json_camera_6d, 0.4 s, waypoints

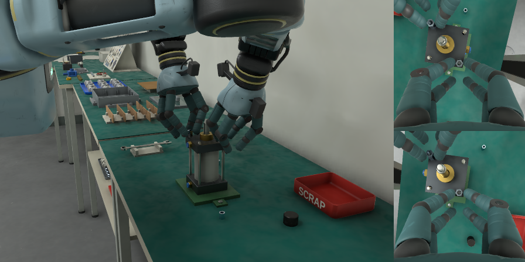R 64 17 749, -19 77 60, 87 -15 47, 12, tips 18 -14 131, 19 14 131, -19 14 131, -19 -13 131. L -23 -3 809, 18 98 -3, -86 15 -49, 11, tips 18 14 131, 19 -14 131, -19 -14 131, -19 14 131. Base. Camera 359, -1 -96 -29
{"right": {"position": [0.064, 0.017, 0.749], "rotation": [-0.455, -0.617, 0.642, 0.869, -0.150, 0.471], "gripper": 0.012, "thumb": [0.018, -0.014, 0.131], "index": [0.019, 0.014, 0.131], "middle": [-0.019, 0.014, 0.131], "ring": [-0.019, -0.013, 0.131]}, "left": {"position": [-0.023, -0.003, 0.809], "rotation": [0.473, -0.111, -0.874, -0.861, 0.149, -0.486], "gripper": 0.011, "thumb": [0.018, 0.014, 0.131], "index": [0.019, -0.014, 0.131], "middle": [-0.019, -0.014, 0.131], "ring": [-0.019, 0.014, 0.131]}, "base": [0.000, 0.000, 0.000]}

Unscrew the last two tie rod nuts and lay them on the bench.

{"right": {"position": [0.059, 0.016, 0.748], "rotation": [-0.266, -0.650, 0.712, 0.956, -0.085, 0.280], "gripper": 0.000, "thumb": [0.018, -0.002, 0.127], "index": [0.019, -0.002, 0.124], "middle": [-0.019, -0.003, 0.124], "ring": [-0.019, 0.004, 0.124]}, "left": {"position": [-0.019, -0.004, 0.812], "rotation": [0.270, -0.094, -0.958, -0.956, 0.089, -0.279], "gripper": 0.000, "thumb": [0.018, 0.002, 0.127], "index": [0.019, 0.004, 0.124], "middle": [-0.019, 0.004, 0.124], "ring": [-0.019, -0.003, 0.124]}, "base": [0.000, 0.000, 0.000]}
